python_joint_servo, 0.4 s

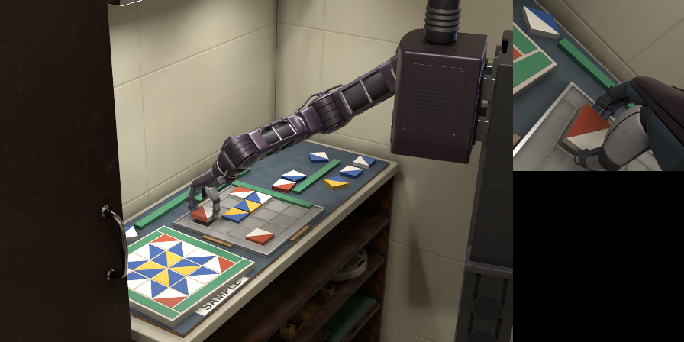R joints 50 16 -74 81 15 -79 80, 554 -17 42, 1 -1 -100, 97 -25 1, 43, tips 12 10 104, 20 65 105, 5 65 105, -9 36 47, -18 35 42. Torso joints 750. Base. Camera -79 1511 933, 28 -86 -43, -95 -32 1
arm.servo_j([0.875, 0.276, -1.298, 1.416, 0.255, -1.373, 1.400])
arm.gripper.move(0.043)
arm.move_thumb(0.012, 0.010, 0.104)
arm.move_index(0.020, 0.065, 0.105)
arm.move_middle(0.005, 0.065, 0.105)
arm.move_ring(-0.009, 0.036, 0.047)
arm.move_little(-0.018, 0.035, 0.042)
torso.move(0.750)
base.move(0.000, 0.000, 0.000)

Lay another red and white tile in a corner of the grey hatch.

arm.servo_j([0.861, 0.267, -1.303, 1.384, 0.235, -1.353, 1.410])
arm.gripper.move(0.028)
arm.move_thumb(0.014, 0.030, 0.101)
arm.move_index(0.020, 0.055, 0.103)
arm.move_middle(0.005, 0.055, 0.103)
arm.move_ring(-0.009, 0.035, 0.047)
